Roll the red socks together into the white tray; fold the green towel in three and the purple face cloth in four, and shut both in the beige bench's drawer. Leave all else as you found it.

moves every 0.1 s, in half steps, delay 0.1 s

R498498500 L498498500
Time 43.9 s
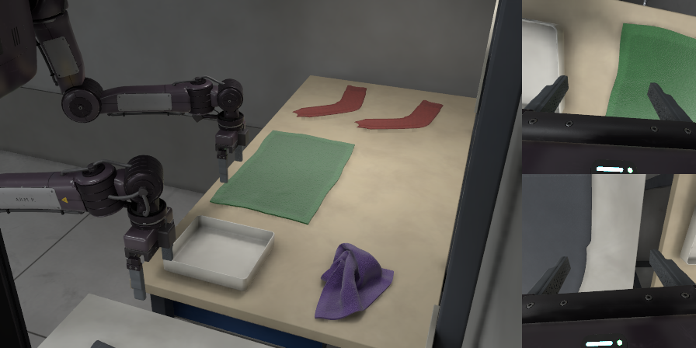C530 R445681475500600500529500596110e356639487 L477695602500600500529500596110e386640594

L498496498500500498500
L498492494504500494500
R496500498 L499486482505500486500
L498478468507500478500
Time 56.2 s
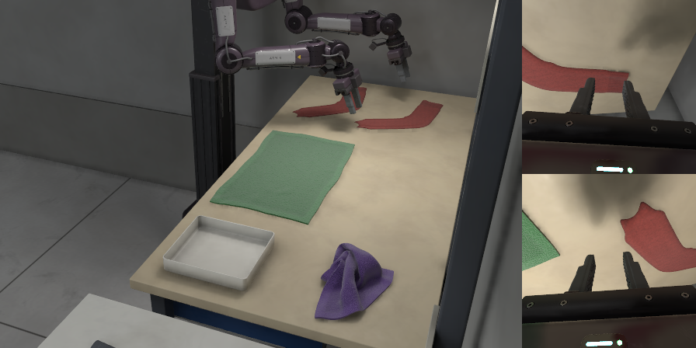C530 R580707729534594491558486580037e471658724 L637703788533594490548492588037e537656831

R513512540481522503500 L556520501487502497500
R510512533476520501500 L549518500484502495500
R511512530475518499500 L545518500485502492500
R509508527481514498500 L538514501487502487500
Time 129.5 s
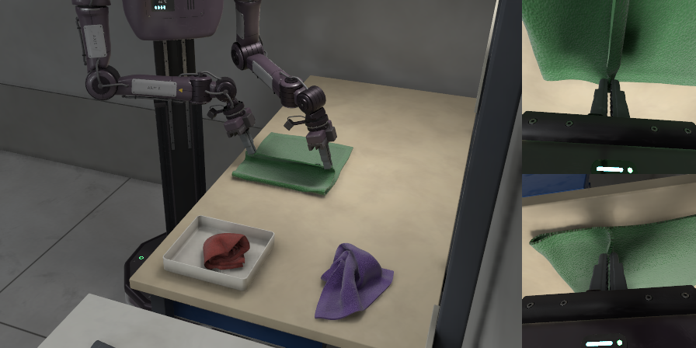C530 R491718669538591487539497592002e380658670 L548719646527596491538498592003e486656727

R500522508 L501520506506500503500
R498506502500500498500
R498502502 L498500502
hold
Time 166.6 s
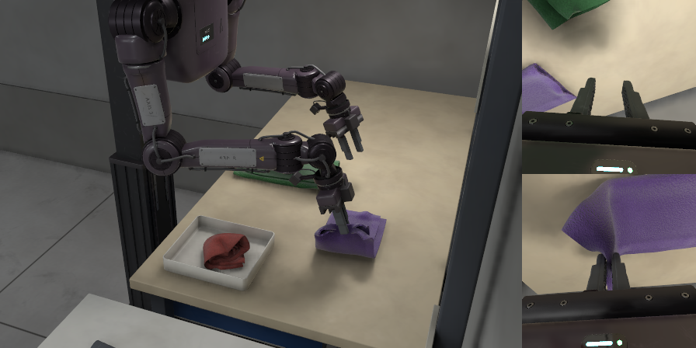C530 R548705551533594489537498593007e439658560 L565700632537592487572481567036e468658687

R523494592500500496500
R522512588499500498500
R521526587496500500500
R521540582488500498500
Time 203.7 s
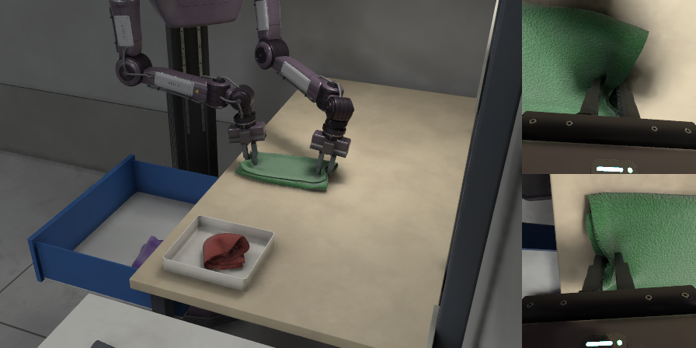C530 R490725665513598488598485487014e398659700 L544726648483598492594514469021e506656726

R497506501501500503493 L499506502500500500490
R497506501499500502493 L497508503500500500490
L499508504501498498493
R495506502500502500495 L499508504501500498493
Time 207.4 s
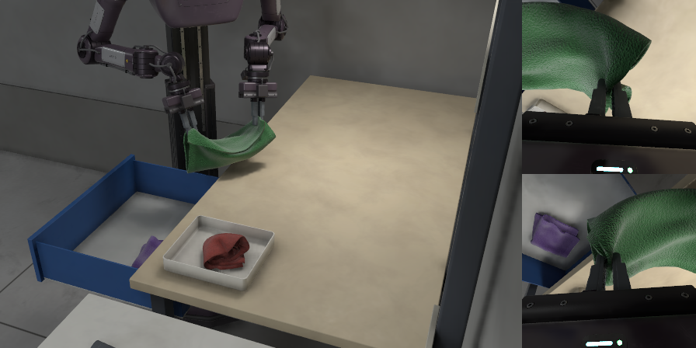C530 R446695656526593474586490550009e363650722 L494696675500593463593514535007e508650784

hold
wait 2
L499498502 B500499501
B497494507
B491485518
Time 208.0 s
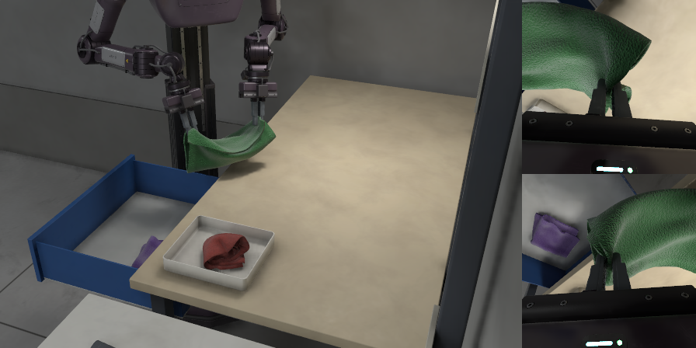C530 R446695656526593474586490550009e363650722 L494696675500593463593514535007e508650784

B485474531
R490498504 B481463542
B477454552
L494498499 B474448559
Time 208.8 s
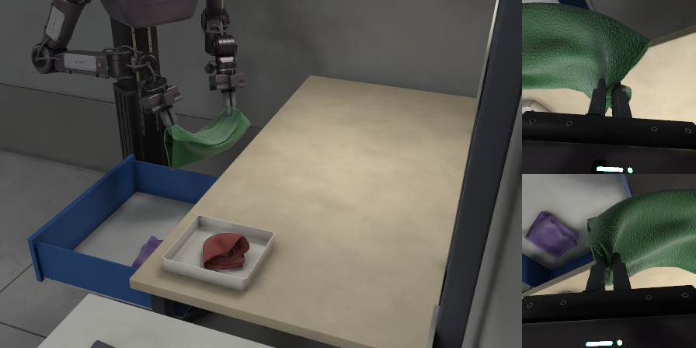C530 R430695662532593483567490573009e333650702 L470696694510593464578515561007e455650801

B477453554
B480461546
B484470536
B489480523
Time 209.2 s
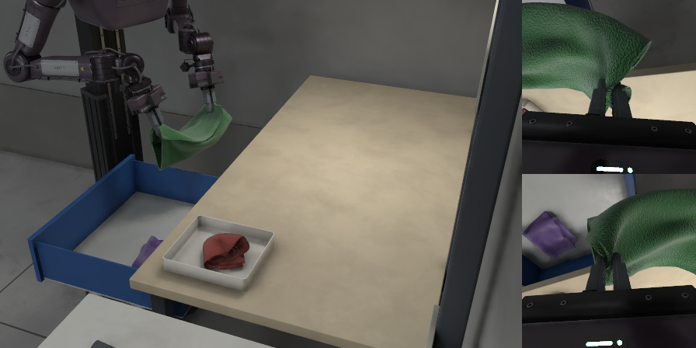C530 R421695662535593488555490583009e319650686 L456696700516593467568514572007e422650804

B495491510
B500495504
B501491505
B501481510
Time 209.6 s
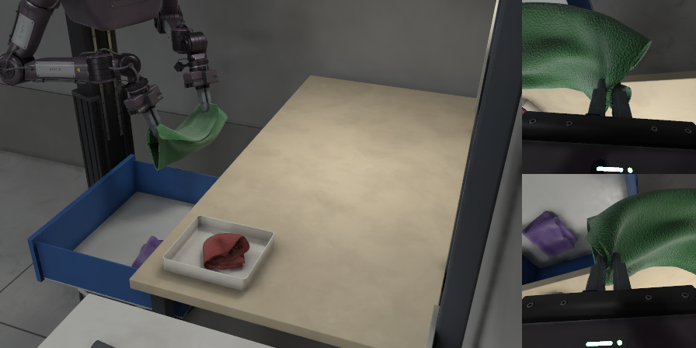C530 R420695662535593489552490585009e315650680 L453696702517593467565515574007e412650803

B501472514
B501463518
B501456522
B502451526
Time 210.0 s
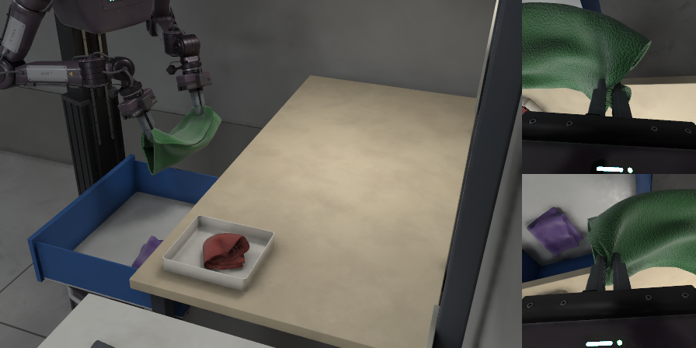C530 R415695654535593491548490587009e310650670 L447696695518593468562515577007e404650796

B503447528
B503443530
B503440531
B503439532
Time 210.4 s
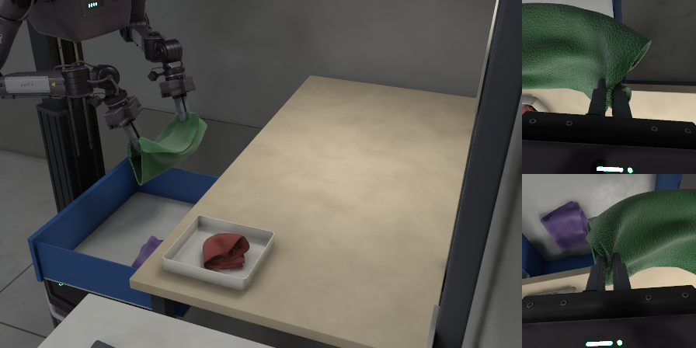C530 R408695639536593494540490591009e302650646 L436696682521593469555515582007e384650780

B503439531
B503440531
B504443530
B503447528
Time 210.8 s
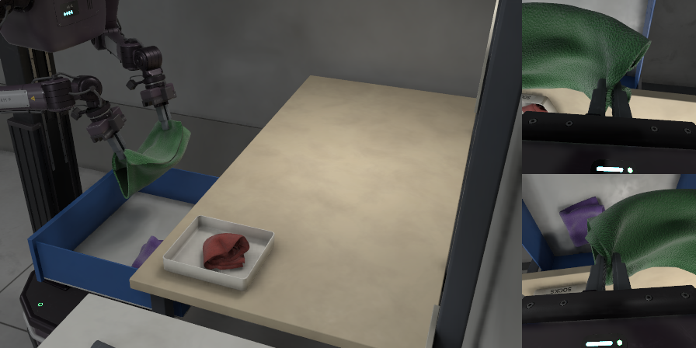C530 R400695620537593498531490595009e295650618 L424696666524593472546514587007e363650759

B503452525
B502458522
B502465519
B501472515
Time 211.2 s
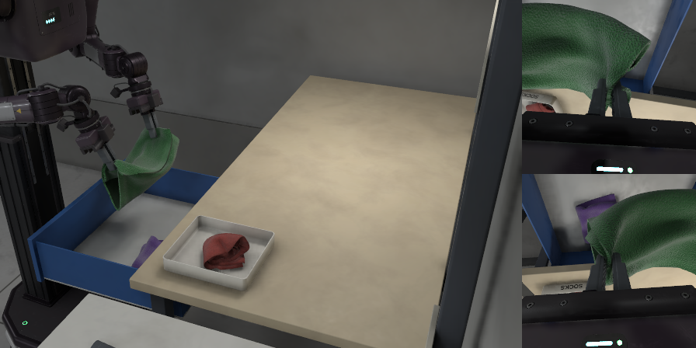C530 R397696606537593500524490597009e292650595 L417696654526593474540514591007e349650741

B500480510
B500489506
hold
hold
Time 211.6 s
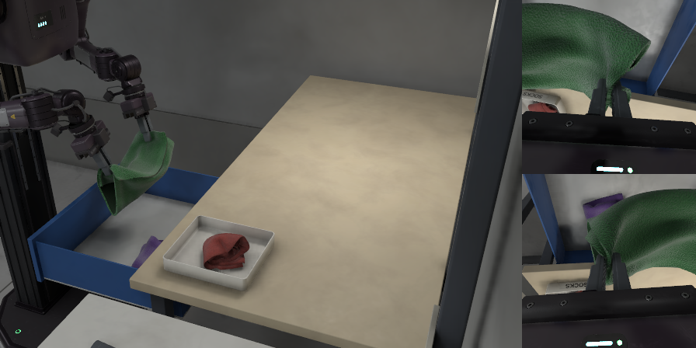C530 R396695601537593502521490597009e291650584 L415696649527593475537514592007e342650732

hold
hold
hold
hold
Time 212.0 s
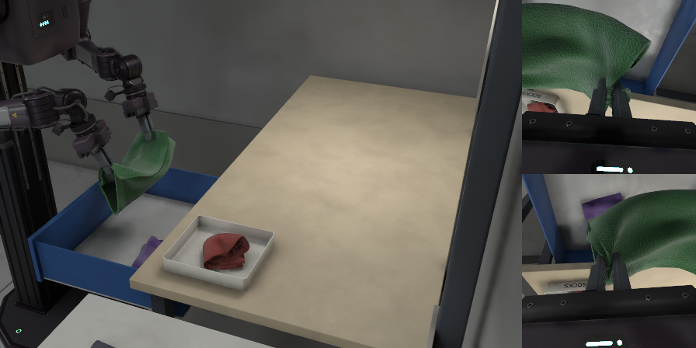C530 R396695602537593501521490597009e291650585 L415696650527593474537515592007e343650733

hold
hold
hold
R490524506500500506500 L490524506504500505500
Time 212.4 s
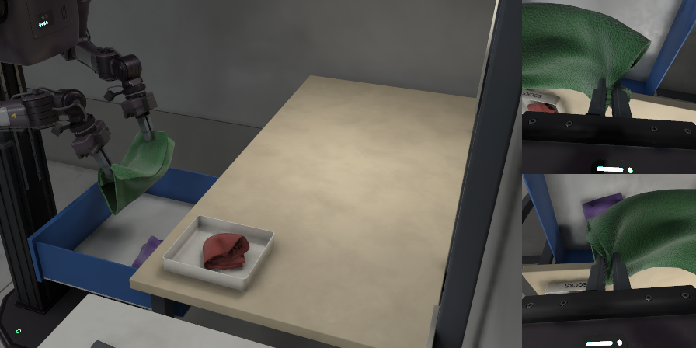C530 R396695602537593501521490597009e291650584 L415696650527593474537515592007e343650733

R480550508502498514500 L480550508509500511500
R475566508501498519500 L476568510512500514500
R474576511500498522500 L474576511516500517500
R470588512501498523500 L471586514516500519500
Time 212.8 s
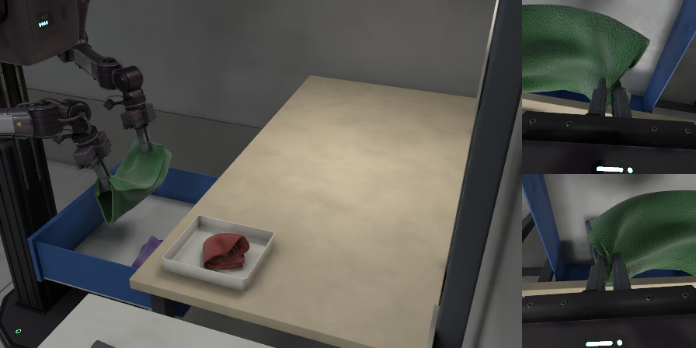C530 R392707603526597502522492597009e293651585 L411708651518596481537511592007e342651730

R471594514502498525500 L471594514517500521500
R472596511500498528500 L473596513517500521500
R476596510500498528500 L475596512519500520500
R478598509502498527500 L481598512519500520500
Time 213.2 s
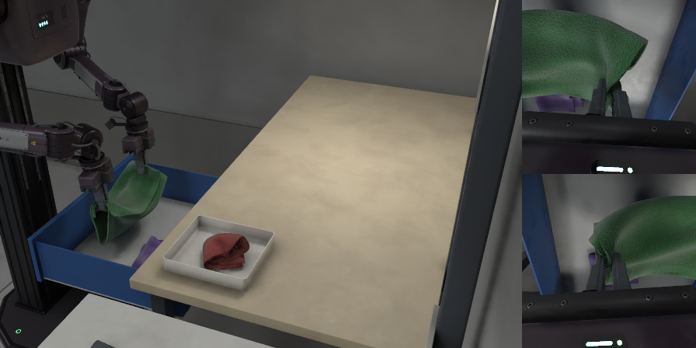C530 R386728605506600503521496598008e299654586 L405729654502600494536505593007e342654721

R483598505502498525500 L485598510516500519500
R486596502502498516500 L489598511509500511500
R484594498 L491596515504500505500
R484584493498500501500e534500471 L493584514
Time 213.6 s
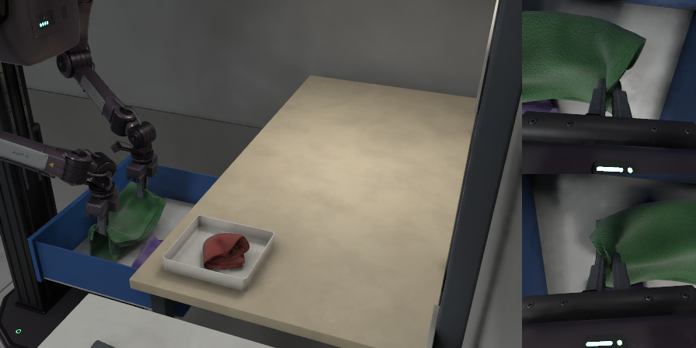C530 R383750606490599504521498598008e310657587 L402751656490599503537501593007e348657711

R488568492e530500479 L494568513
R492550490 L498550512
R493536494500500500519 L502536510501500497521
R493518494 L502518510
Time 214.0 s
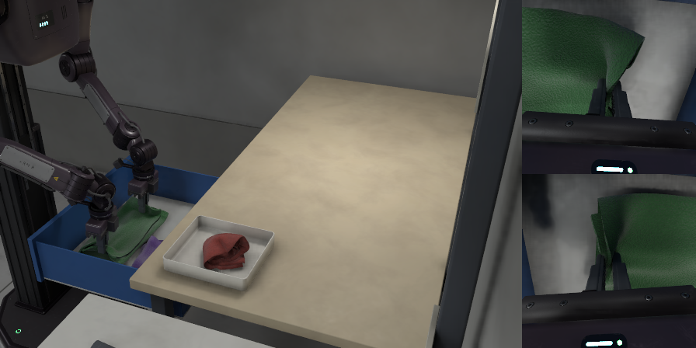C530 R381764604490599504521498598009e317657584 L402765658490599503537501593007e351658706

R493504492500500500536 L503504512502500499538
R492496486 L504496516
R494492485499500498531 L504492516500500500537
R491492484 L506492519
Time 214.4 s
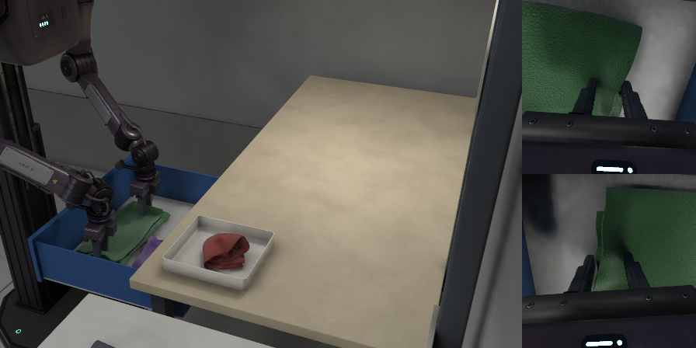C530 R380766602490599504520498598046e317657583 L402766660490599504537500593040e352658706

R491488484 L506490521
R492472486499502498500 L504472516498502496500
R495454493498506494500 L502454510498500494500
R492440497497508493500 L497442508497500493500
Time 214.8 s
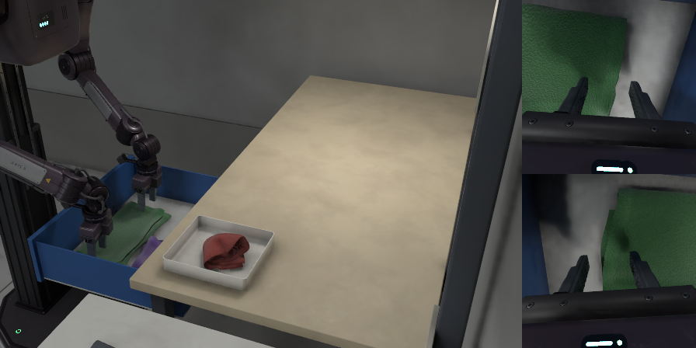C530 R378761599492600504522498598055e313656581 L404762664492600503537500593056e350658709

R491432499497508493500 L494432507496500491500
R490424502496508491500 L492424507498500490500
R489418505494510490500 L490418506496500491500
R489414505494512490500 L487414505495500489500
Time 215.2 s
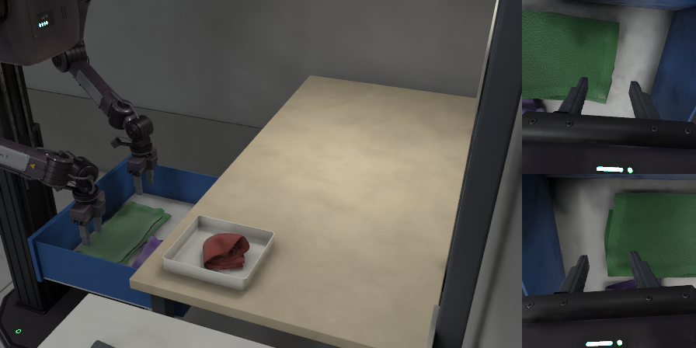C530 R376745599499600501528499596055e301653580 L403746665499600501537500593056e342654718

R488414507496512491500 L486414503495500489500
R489422509496510491500 L486422503496500491500
R489430509496508491500 L488430503497500493500
R490438508 L488438503498500494500
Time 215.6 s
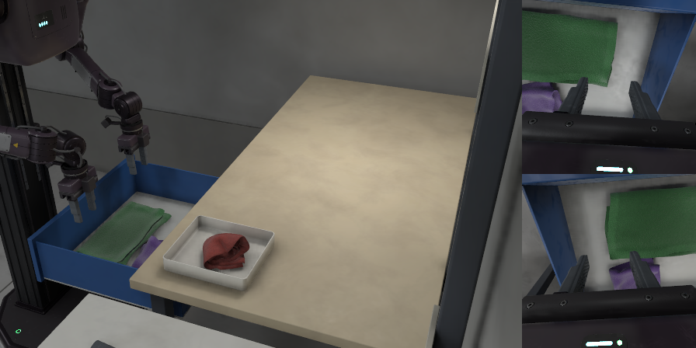C530 R374728600506600498536500593055e290648579 L400728666506600497537500593056e338649730

R492450507499502498500 L487450501
R496472506 L492472501
R497490503 L498490501
hold
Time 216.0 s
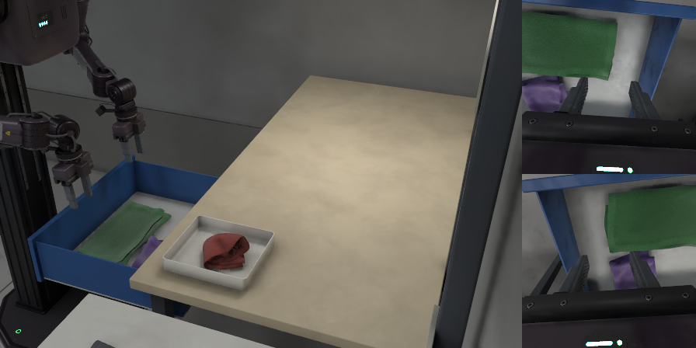C530 R373719601508600497537500593055e285646582 L398719666508600497537500593056e341647738

hold
hold
hold
R503492490498500496500 L478496509499504498485
R508484477500500494500 L456492518499506498466
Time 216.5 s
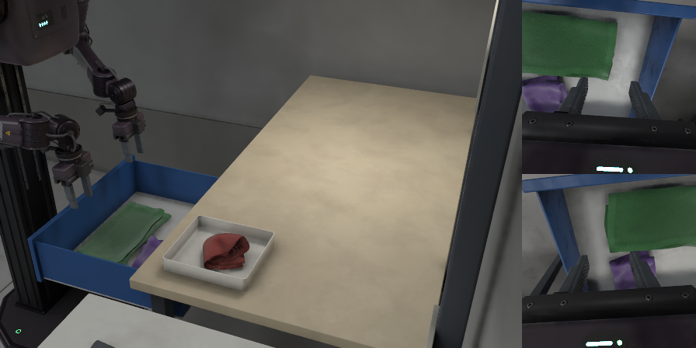C530 R373719601508600497537500593055e285646582 L398719666508600497537500593056e341647738

R510478472500500489500e490490496 L441490526499508498500
R510474470499500487500e487486484 L433490527499510498460
R513472462497500488500 L423494529499512498460
R517470461495500489500 L418502531499514498460
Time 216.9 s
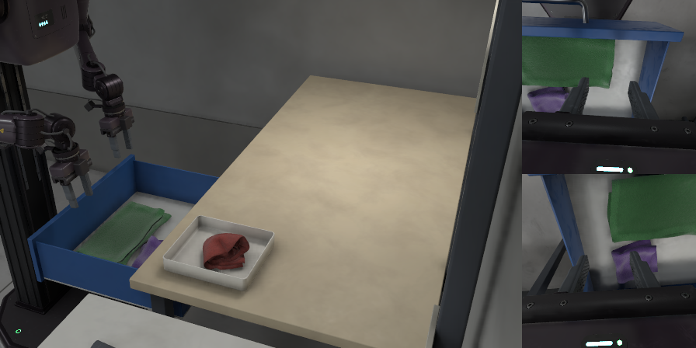C530 R375714595515599496537498593055e283644581 L386717671509599496543500590046e343639750

R517470461494502491500 L421518530497512499468
R516468459494500491500 L429536527497512499500
R515468457493500492500 L447560517499514498500
R515468457491500495500 L469578508499514498500
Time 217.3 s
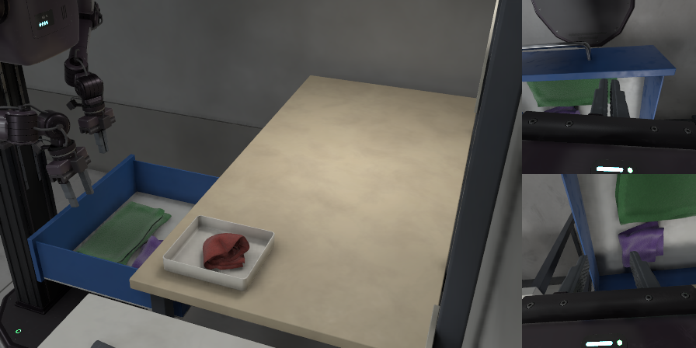C530 R379708587522597493537498593055e281644582 L370721677510599493551501586000e348632759

R515472462491500495500 L487580501499512498500
R514476466493500494500 L497572499499510498500
R513478469496500495500 L504562498
R509480475497500497500 L507552497
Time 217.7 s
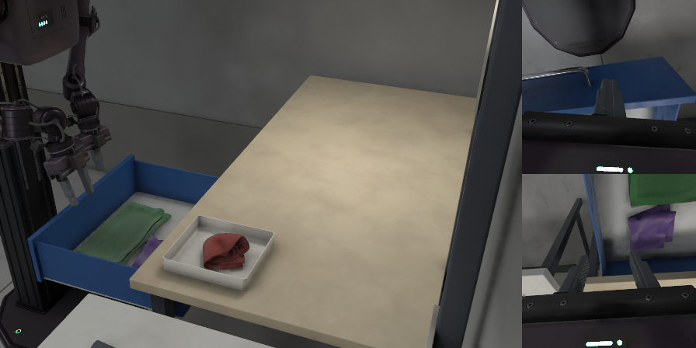C530 R382702578527596487537502593055e282645584 L365738678511599492559500581000e346635755

R504488488 L520530492
L532510489
R500500500499500498500 L548502480497500499500
L563500474496498495500
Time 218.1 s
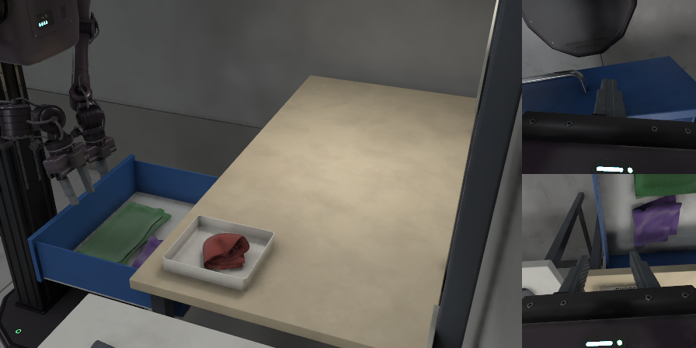C530 R383699575528595486537503593055e284647589 L370746676511599492560500580000e346639751

L587500465492494486500
L609502456489492479500
L615502453486490476500
L615502453486490476500e531528470
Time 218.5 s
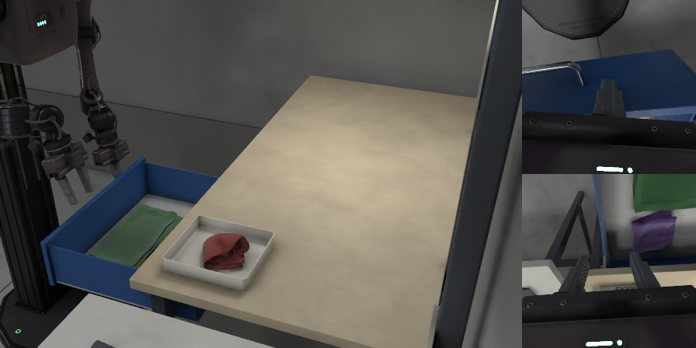C530 R383699575529595486537503593055e283646586 L385746670519598489557499582000e349644747

L615502453486490476500
L614502456486490476500
L610504458486490476500
L610504458486488476500
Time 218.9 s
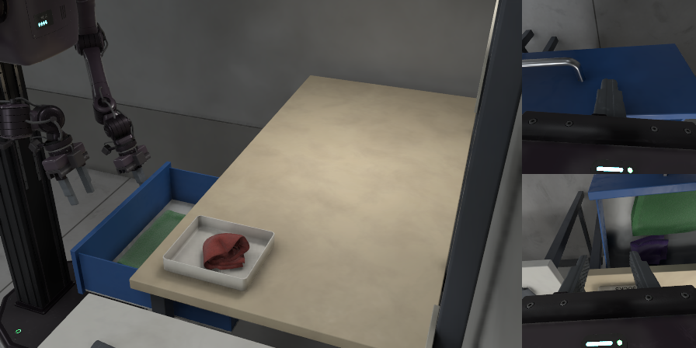C530 R383699575529595486537503593055e283646586 L407747661536592482550498586000e354649740

L610502458486488476500
L612500457486490476500
L612500457486490476500
L612498457487490477500
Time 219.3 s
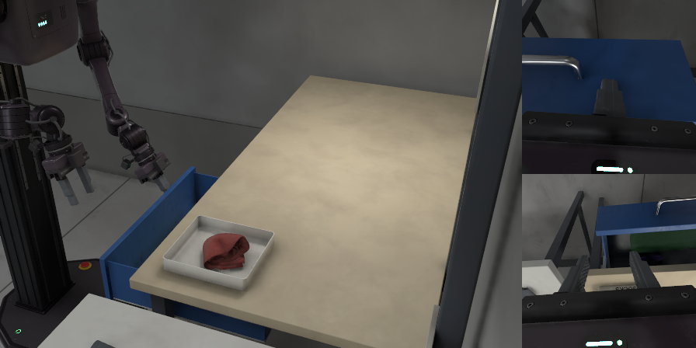C530 R383699575529595486537503593055e283646587 L428748652552582477543498590000e360655729

L609498460491492482500
L605498462492494486500e558510440
L590498468
L574496474
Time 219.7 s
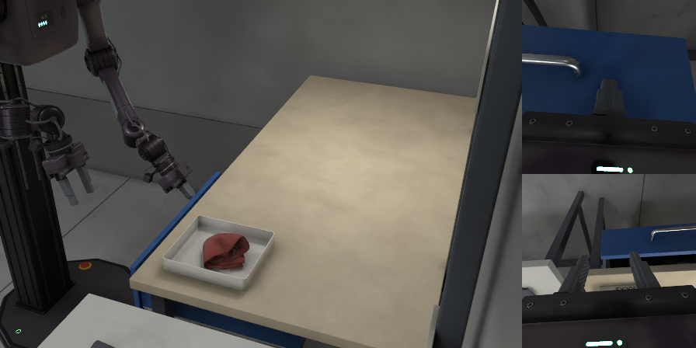C530 R383699574529595486537503593055e283646586 L450748644563573474538500593000e370658716

L552496483
L535496490
L520496496
L516494498
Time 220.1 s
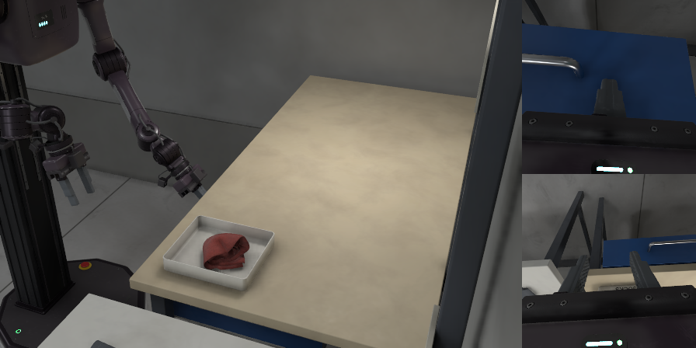C530 R383699574529595486537502593055e283646586 L460749640563573474538500593000e376658710

hold
hold
hold
hold
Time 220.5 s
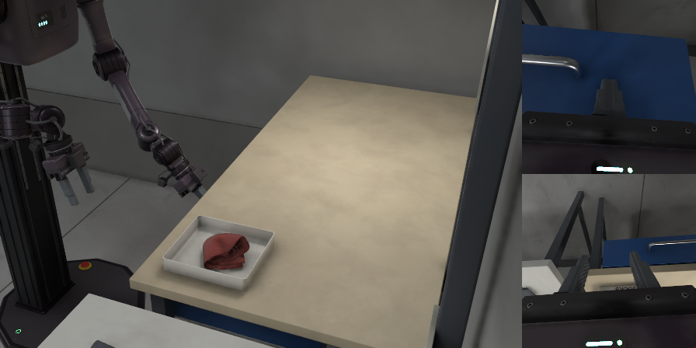C530 R383699575529595486537503593055e283646586 L460749640563573474538500593000e377658710

R503498501
hold
R503500501
hold
hold
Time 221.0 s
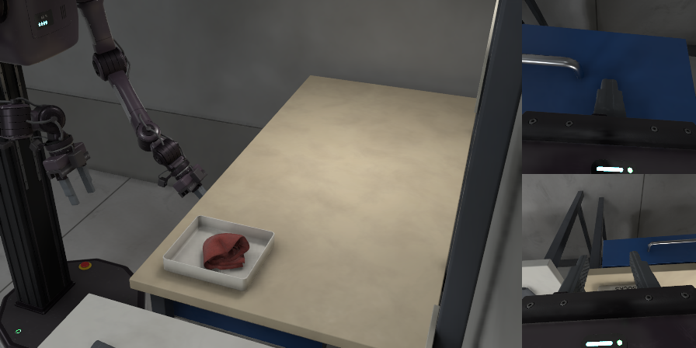C530 R384699575529595486537502593055e283646587 L460749640563573474538500593000e377658710

L493486509502498504513
L468478522505498513531
L439476536508500520500
L429466544509500522540
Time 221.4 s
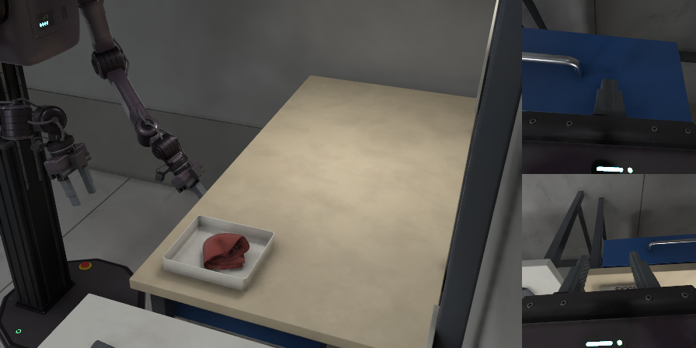C530 R384699574529595486537502593055e283646587 L455746642558578477537500593000e374658714

L429458555510500524500
L430450563511500528500
L437446569513500532500
L447442571512500530500
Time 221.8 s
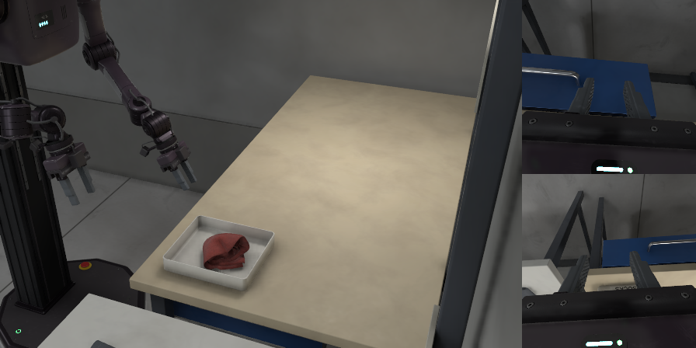C530 R384699575529595486537503593055e283646587 L440736655541590483537500593040e365656728

L458446567511500526500
L468452558508500520500
L478462548507500512500
L486472534
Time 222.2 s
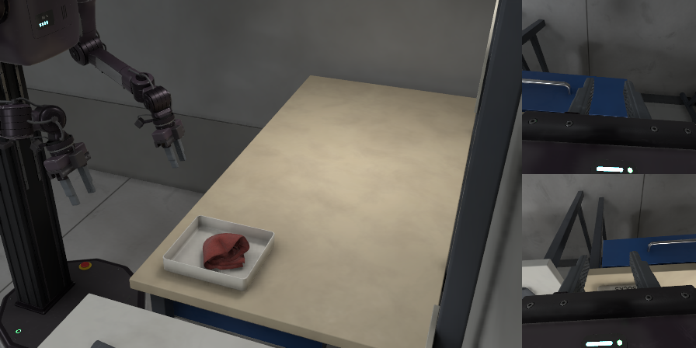C530 R384699575529595486537503593055e283646587 L432725668525596490537500593040e353653732

L492486518
L497496508
hold
hold
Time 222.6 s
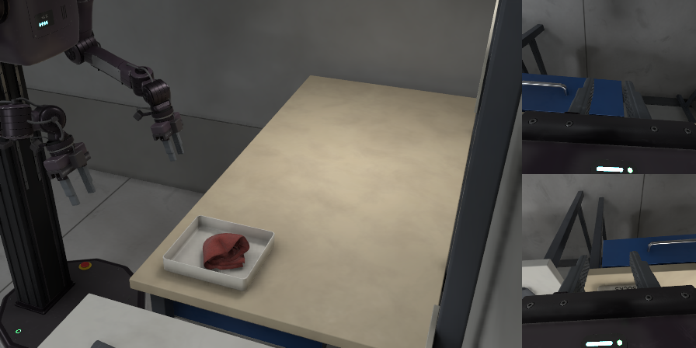C530 R384699575529595486537503593055e283646587 L430722672524597491537500593040e348652732

hold
L498498501
hold
hold
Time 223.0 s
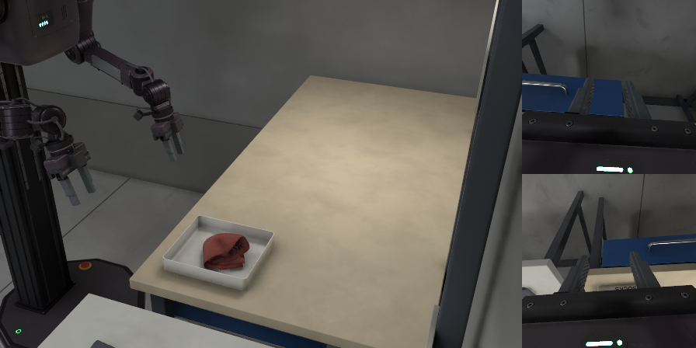C530 R384699575529595486537503593055e283646587 L430722672524597491537500593040e348652732

hold
hold
hold
hold
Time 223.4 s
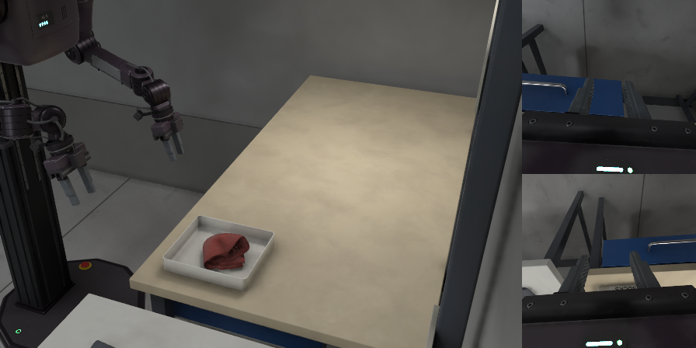C530 R384699575529595486537503593055e283646587 L430722672524597491537500593040e348652732

done
